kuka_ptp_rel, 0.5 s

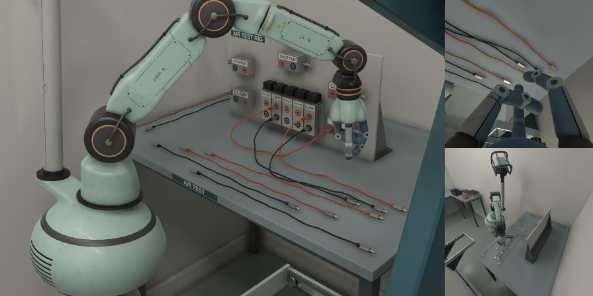R joints 36 31 79 3 60 46, 453 -352 139, 1 -7 -100, 11 -99 7, 26, tips 0 28 102, 15 9 147, -15 8 146. Torso joints 249. Base. Camera -644 -1115 778, 59 68 -43, 74 -67 -4

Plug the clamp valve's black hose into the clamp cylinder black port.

PTP_REL {A1 5.98, A2 10.68, A3 -12.29, A4 2.40, A5 3.53, A6 0.64}
